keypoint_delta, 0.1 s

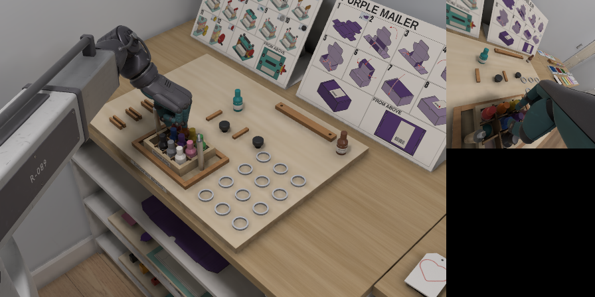R -130 761 940, -5 100 -2, 99 4 -14, 3, tips 21 28 122, 21 65 123, 5 29 74, -9 31 82, -18 33 72. Base. Camera 868, -2 67 75, 100 3 0

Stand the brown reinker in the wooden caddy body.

R546491497496500501505500500t500499500i500501500m500500501r500500500l500500500 B500500500
